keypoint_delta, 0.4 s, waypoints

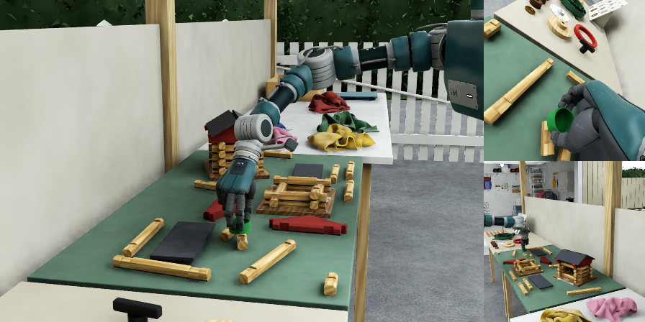R -4 455 1316, -1 100 -1, -40 -1 -92, 41, tips 16 17 124, 24 71 125, 6 75 125, -10 41 58, -21 40 52. Base. Camera 524, 0 23 97, 100 1 0

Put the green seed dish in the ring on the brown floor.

R553484614494499486507500513t501520496i499491498m500489497r500501499l500501499 B500500500
